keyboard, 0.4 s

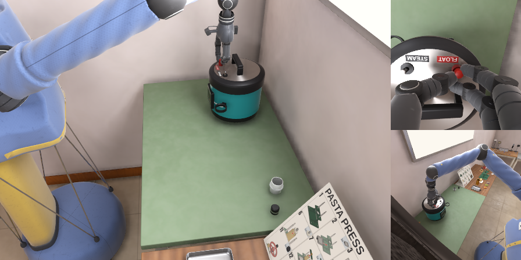R 102 661 1223, -3 99 11, -14 -12 98, 0, tips 0 -9 174, 15 17 178, -15 -1 173. Base. Camera 916, -2 66 75, 100 3 0

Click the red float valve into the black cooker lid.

> d1 r7 w1
